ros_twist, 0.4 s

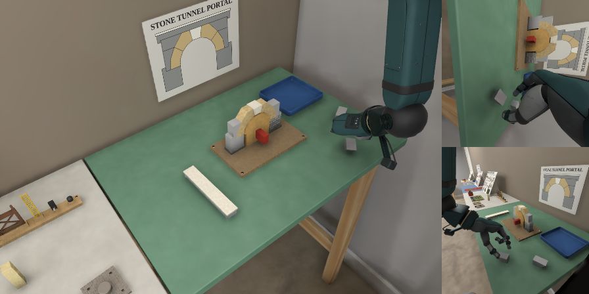R 235 -366 52, -27 -62 -74, 95 -27 -12, 25, tips 15 19 124, 15 75 125, 6 43 74. Base. Camera 360 356 655, 22 -69 -69, -97 -25 -5

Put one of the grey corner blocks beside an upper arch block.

twist: {linear: {x: 0.003, y: -0.001, z: -0.002}, angular: {x: 0.00, y: 0.00, z: 0.00}}
gripper: {position: 0.024}
thumb: {thumb_x: 0.000, thumb_y: 0.000, thumb_z: 0.000}
index: {index_x: 0.000, index_y: 0.000, index_z: 0.000}
middle: {middle_x: 0.000, middle_y: 0.000, middle_z: 0.000}
cmd_vel: {linear: {x: 0.000, y: 0.000}, angular: {z: 0.000}}
